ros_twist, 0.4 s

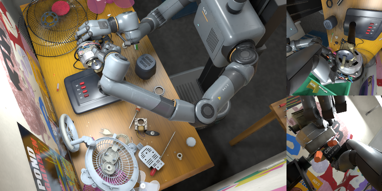R 677 -88 394, 84 -8 -54, 54 18 82, 0, tips 15 43 123, 24 48 124, 6 48 121, -14 43 56. L 622 -5 439, 50 -82 -27, 68 18 71, 0, tips 18 -35 108, 24 -52 108, 6 -44 65, -13 -41 58. Base. Camera 675 587 1384, -16 -35 -93, -94 33 4

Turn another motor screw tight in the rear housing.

right_twist: {linear: {x: 0.000, y: 0.000, z: 0.000}, angular: {x: 0.00, y: 0.00, z: 0.00}}
right_gripper: {position: 0.000}
right_thumb: {thumb_x: 0.000, thumb_y: 0.000, thumb_z: 0.000}
right_index: {index_x: 0.000, index_y: 0.000, index_z: 0.000}
right_middle: {middle_x: 0.000, middle_y: 0.000, middle_z: 0.000}
right_ring: {ring_x: 0.000, ring_y: 0.000, ring_z: 0.000}
left_twist: {linear: {x: 0.002, y: 0.002, z: 0.002}, angular: {x: -0.03, y: 0.29, z: 0.05}}
left_gripper: {position: 0.000}
left_thumb: {thumb_x: -0.003, thumb_y: 0.037, thumb_z: 0.015}
left_index: {index_x: 0.003, index_y: -0.027, index_z: 0.013}
left_middle: {middle_x: 0.000, middle_y: 0.000, middle_z: 0.005}
left_ring: {ring_x: 0.000, ring_y: 0.003, ring_z: 0.003}
cmd_vel: {linear: {x: 0.000, y: 0.000}, angular: {z: 0.000}}
